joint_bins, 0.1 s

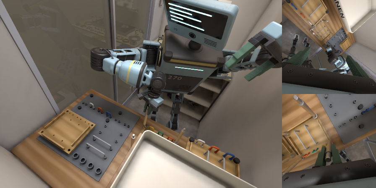R joints 130 52 -101 133 -89 90 -59, 386 -228 193, 14 -12 -98, -66 -75 0, 17. L joints 151 4 -75 40 -58 108 -112, 499 10 582, 3 -43 -90, 23 -88 42, 110. Torso joints 441. Base. Camera 851 -291 780, -72 2 -70, -7 99 10

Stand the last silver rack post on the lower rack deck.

124 127 126 130 122 125 130 0 128 128 128 128 128 128 128 255 128 128 128 128
